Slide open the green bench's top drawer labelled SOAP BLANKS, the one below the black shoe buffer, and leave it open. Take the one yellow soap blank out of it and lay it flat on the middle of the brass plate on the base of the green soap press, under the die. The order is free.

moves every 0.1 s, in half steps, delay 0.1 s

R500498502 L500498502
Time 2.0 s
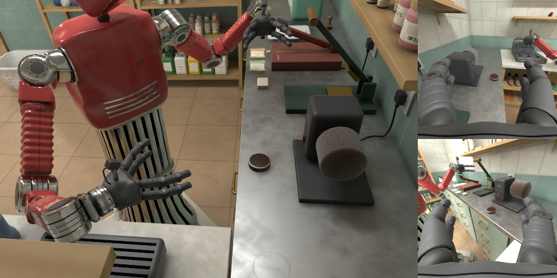C540 R463634389572507569569503427126t518426647i518574647m482574647r482426647e368666400 L538623521501507400400500499126t518574647i518426647m482426647r482574647e486675608

R508502504496498500500t500504500i500496500m500496500r500504500
R522506511490496502500t500505501i500493502m500493502r500507502
R541516524482492503500t500512504i500482505m500482505r500518505
R560526540474488505500t500501499i500500499m500500499r500500499
R570530557468486507500t500501499i500501498m500501498r500499498
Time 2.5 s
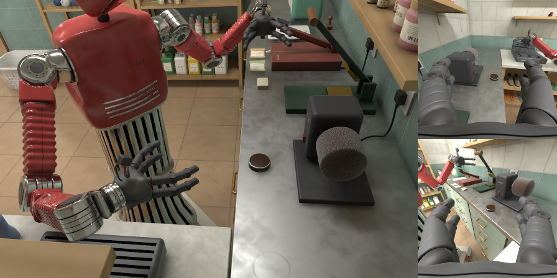C540 R469637393569514571572498430112t518435649i518562650m482562650r482438650e372665400 L538622521501507400400500499126t518574647i518426647m482426647r482574647e486675608

R571532569464488507500t500499498i500504497m500504497r500496497
R565534579462490504500t500504499i500497498m500497498r500503498
R561534586462490502500t500505499i500497499m500497499r500503499
R554534590462492500500t500507500i500494500m500494500r500506500
R546536594462494498500t500508500i500495500m500495500r500505500
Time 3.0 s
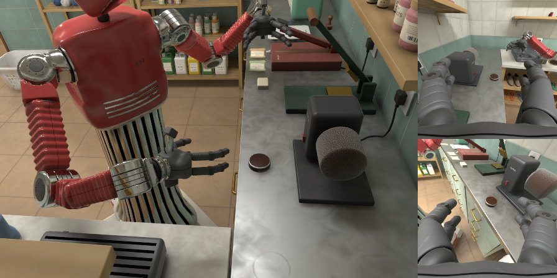C540 R486648413560541569579479442109t518438647i518563647m482563647r482437647e384663401 L538623521501507400400500499126t518574647i518426647m482426647r482574647e486675608

R540538596464496499500t500509500i500492500m500492500r500508500
R536542600464498499500t500507500i500491500m500491500r500509500 L498496500
R530546597464500497500t500506500i500489500m500489500r500511500
R522552597462500492500t500505500i500495500m500495500r500505500
R516556591462500491500t500505500i500495500m500495500r500505500
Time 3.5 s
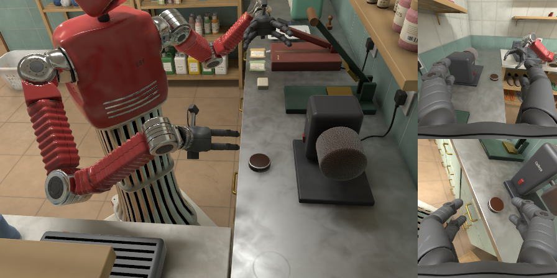C540 R496662440561561551579457456083t518451647i518549647m482549647r482451647e390668407 L538622521501507400400500499126t518574647i518426647m482426647r482574647e486675608

R511558582462502491500t500506500i500495500m500495500r500505500
R505564572464506491500t500507500i500491500m500491500r500509500
R502568562466506489500t500507500i500495500m500495500r500505500
R496570546469506487500t500507500i500494500m500494500r500506500
R492576538469506487500t500504500i500495500m500495500r500505500
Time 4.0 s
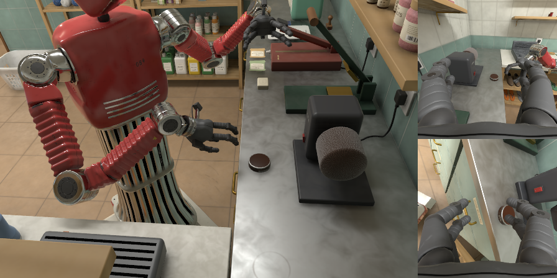C540 R498678456568567530573439469066t518460647i518542647m482542647r482458647e390674413 L538622521501507400400500499126t518574647i518426647m482426647r482574647e486675608

R489578526471508485500t500505500i500492500m500492500r500508500
R485582515471508485500t500505500i500495500m500495500r500505500
R482586501471508485500t500508500i500493500m500493500r500507500
R480592489471508483500t500505500
R477598479473510483500t500505500i500495500m500495500r500505500
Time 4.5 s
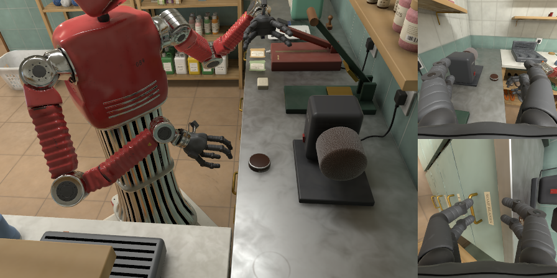C540 R495700460578562508562423483048t518469647i518533647m482533647r482467647e379686422 L538622521501507400400500499126t518574647i518426647m482426647r482574647e486675608

R475598471473510483500t500505500i500495500m500495500r500505500e426532537
R481578473479506485500i500495500m500495500r500505500
R485556477484504489500t500503499i500496499m500496499r500504499
R491530486t500508498i500489497m500489497r500511497
R496508494498502498500t500501500i500499500m500499500r500501500
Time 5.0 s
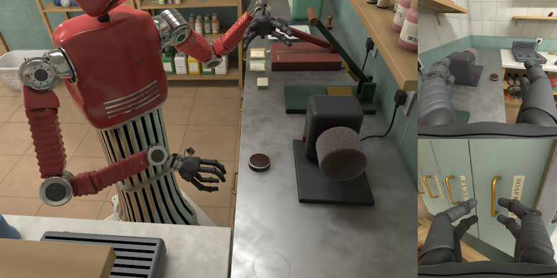C540 R490720453585551492551414495035t518475646i518526646m482526646r482474646e363694430 L538622521501507400400500499126t518574647i518426647m482426647r482574647e486675608

Rt500502500i500497500m500497500r500503500
Rt500496501i500503502m500503502r500497502
Ri500502501m500502501r500498501
hold
hold
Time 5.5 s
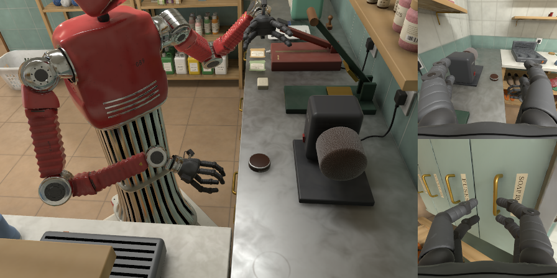C540 R490721453586551492550414495033t518476646i518524647m482524647r482476647e362694431 L538622521501507400400500499126t518574647i518426647m482426647r482574647e486675608

R500494500
hold
hold
R502498500i500499500m500499500r500501500
R510500498t500504500i500496500m500496500r500504500
